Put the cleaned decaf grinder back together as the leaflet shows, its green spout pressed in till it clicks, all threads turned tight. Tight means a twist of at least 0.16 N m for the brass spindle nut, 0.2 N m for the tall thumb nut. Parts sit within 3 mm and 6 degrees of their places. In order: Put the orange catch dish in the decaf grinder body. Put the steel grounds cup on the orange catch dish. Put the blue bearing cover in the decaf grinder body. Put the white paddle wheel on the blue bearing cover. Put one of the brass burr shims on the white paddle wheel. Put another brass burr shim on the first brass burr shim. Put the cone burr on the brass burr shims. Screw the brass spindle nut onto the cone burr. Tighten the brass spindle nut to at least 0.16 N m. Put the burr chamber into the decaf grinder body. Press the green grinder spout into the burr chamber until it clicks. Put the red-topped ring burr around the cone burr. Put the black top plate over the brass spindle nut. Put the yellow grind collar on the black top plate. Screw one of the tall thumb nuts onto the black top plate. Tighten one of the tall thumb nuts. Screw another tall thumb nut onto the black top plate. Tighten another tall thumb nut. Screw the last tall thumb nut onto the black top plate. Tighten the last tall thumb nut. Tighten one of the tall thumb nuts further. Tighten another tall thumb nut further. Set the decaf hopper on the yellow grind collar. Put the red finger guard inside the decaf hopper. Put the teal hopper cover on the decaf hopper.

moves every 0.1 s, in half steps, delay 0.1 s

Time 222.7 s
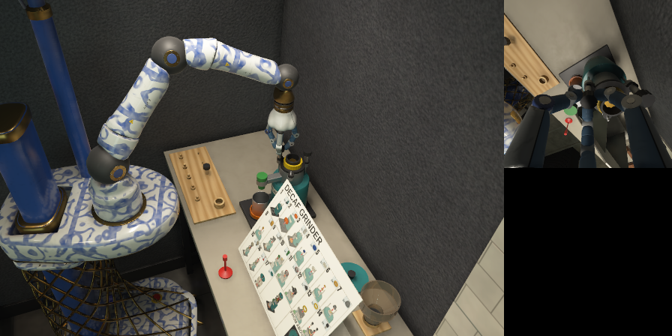C542 R525726527499600500570500429020t500483646i517510646m484508646e449641513

R503496502501610498500
R503496502499610497500
R504496501499612497500
R503496499499612497500e492516531
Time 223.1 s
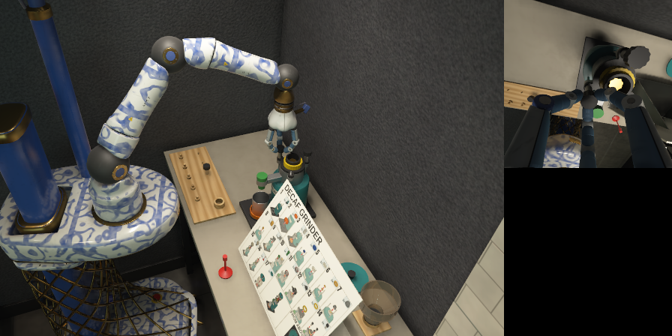C542 R525726528499600500497500400020t500483646i517510646m484509646e448643518

R503496499499612497500
R503496499499610497500
R503496499499610497500
R501496498499612497500
